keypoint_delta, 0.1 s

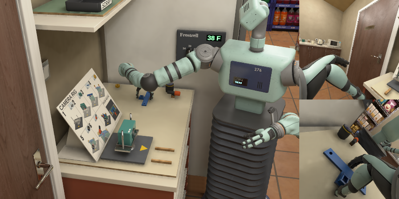R -40 931 1748, 0 100 0, 98 0 -18, 69, tips 13 -2 104, 17 80 105, 3 80 105. L 367 770 1079, -87 45 19, 33 25 91, 81, tips 13 10 103, 18 -89 104, 3 -89 105. Base. Camera 952, 0 48 88, 100 1 0

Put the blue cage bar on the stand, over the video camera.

R500501499504499500495499502t500503500i500497500m500497500 L500500500499499501499499501 B500500500
